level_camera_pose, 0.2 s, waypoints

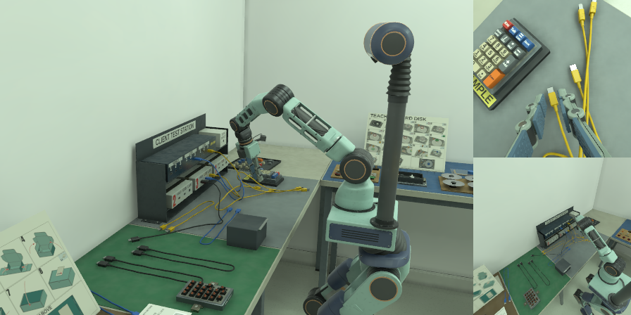R 104 666 2051, 30 93 21, 59 0 -81, 23. Base. Camera 1536, 0 27 96, 100 -2 0
R526666763530593521559500419023 B500500500

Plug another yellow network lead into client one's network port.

R526668763518597513561499421023
